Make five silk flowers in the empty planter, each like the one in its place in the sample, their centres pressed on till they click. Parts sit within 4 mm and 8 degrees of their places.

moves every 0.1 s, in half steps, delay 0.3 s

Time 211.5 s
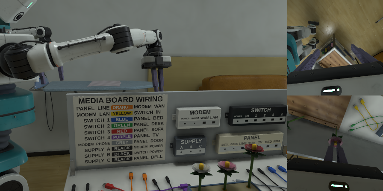C513 R520560504512595472593499536013e480501455 L377561569514599494539500592128e294504585

R501394492498470496500
R501396488498470496500e475446490
R503398482498470496500e473446486
R506398474498470496500e475454482
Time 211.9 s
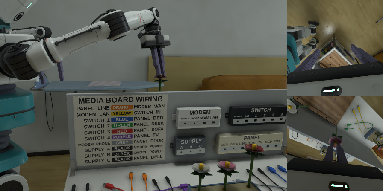C513 R521540504519595476583498555013e475489454 L377561569514599494539500592128e294504585

R511404463500474496500
R515414449500478498500
R526436434500484500500
R533460422500488500500
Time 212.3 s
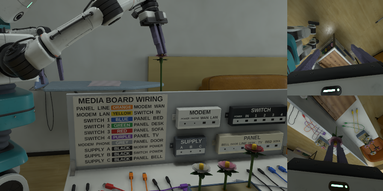C513 R521516501527594480568496573013e470477451 L377561569514599494539500592128e294504585

R540488412500492500500
R544508407500496502500
R544524407500498504500
R542532411
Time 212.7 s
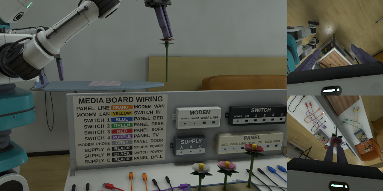C513 R527499486531594486555494584013e469473442 L377561569514599494539500592128e294504585

R542538413498498502500
R542542413498496502500
R540546414496494502500
R540550416496494502500
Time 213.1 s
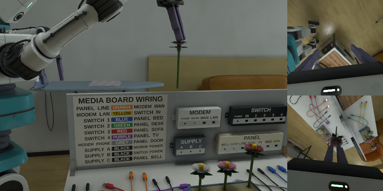C513 R536503466530595487552495585013e472478427 L377561569514599494539500592128e294504585

R540554418496494502500
R537556418496494502500
R535558420498494500500
R535562422498492500500
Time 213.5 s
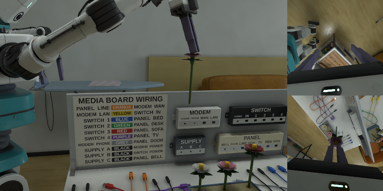C513 R545513446529595486549498587013e475486415 L377561569514599494539500592128e294504585

R533566424496492500500
R533570428496492500500
R530574434498492500500
R528578438498492500500
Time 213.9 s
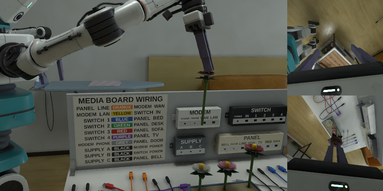C513 R553527428528595486544500590013e475496405 L377561569514599494539500592128e294504585

R524582441498490500500
R522586447500490498500
R517586457502492498500
R512582467500492498500
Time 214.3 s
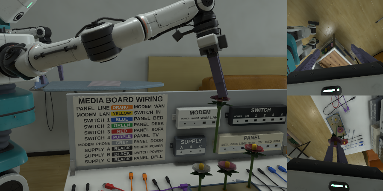C513 R560543413529595486538502592013e475505398 L377561569514599494539500592128e294504585

R507568478500494498500
R503552486502496498500
R502534494
R500518498502498500500
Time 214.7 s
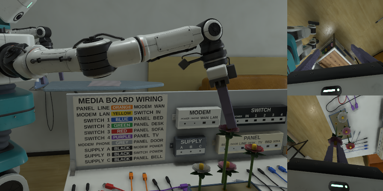C513 R564562403531594488532502595013e473514392 L377561569514599494539500592128e294504585

R500508498
hold
hold
hold
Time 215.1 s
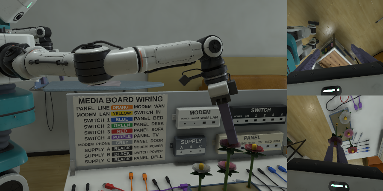C513 R565571401532594490529500596013e471517390 L377561569514599494539500592128e294504585

R492498503
R484500505
R488510503
R496518502
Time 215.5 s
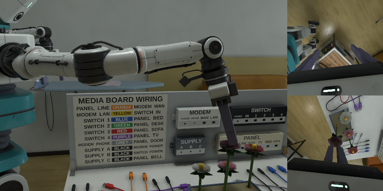C513 R565571401531594490529500596013e471517390 L377561569514599494539500592128e294504585

R500520500
R500522500
R500522500
R500518500
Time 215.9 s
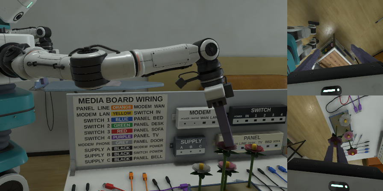C513 R562573402531594490529500596013e470520387 L377561569514599494539500592128e294504585

R498518498
hold
R500518494500500502500
hold
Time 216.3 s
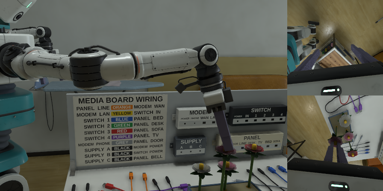C513 R562576402532594490529500596013e470520387 L376561569514599494539500592128e294504585

hold
R500500494
R502484494
R510474497
R512470499
